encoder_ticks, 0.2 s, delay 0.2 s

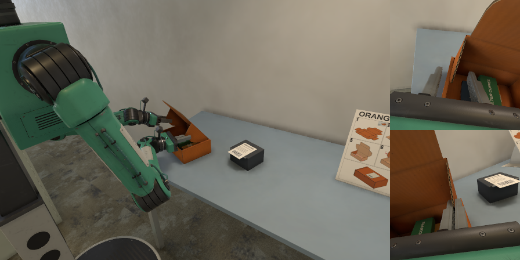R joints 15 16 -65 90 -67 -80 101, 560 -98 132, 94 -33 -6, -34 -94 -6, 2. L joints 6 21 -37 103 -22 -38 50, 609 118 142, 90 -19 -40, -18 -98 5, 47. Torso joints 810. Base. Camera -69 -840 712, 59 64 -49, 70 -71 -8
2217,2230,1314,3067,1281,1136,3197,2,2117,2287,1631,3217,1800,1612,2617,47,810,0,0,2048

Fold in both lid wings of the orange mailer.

2219,2227,1312,3059,1274,1133,3200,0,2196,2493,1547,3397,2075,1493,2461,76,810,0,0,2048
